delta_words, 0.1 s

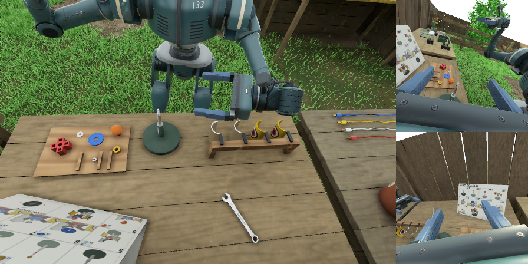R -371 208 482, 34 22 -91, -93 -3 -36, 79. L 47 346 344, -97 15 17, 16 -9 98, 110. Base. Camera 1462, 8 84 54, 100 -10 0

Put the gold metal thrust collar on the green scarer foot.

R right 20 down 41 near 26 tipaway 6 cw 7 tipright 1 close 39 L right 0
